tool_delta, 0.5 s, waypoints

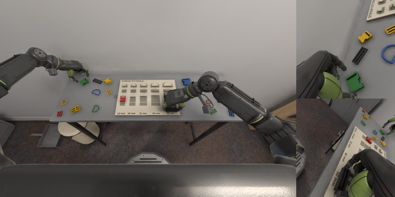R 118 530 273, 0 100 0, -100 0 0, 35, tips 16 13 124, 15 80 125, 6 45 63, -10 43 56, -22 42 51. L -393 531 483, 1 100 0, -74 1 -67, 35, tips 15 -12 124, 15 -81 125, 6 -44 74, -10 -40 66, -21 -39 59. Base. Head 0 57. Camera 569, 0 84 54, 100 0 0

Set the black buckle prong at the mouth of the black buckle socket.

R497500507500498499484t500519497i501483497m500500500r500500500l500500500 L500500500500500500501t500500500i500500500m500500500r500499500l500500500 B500499500
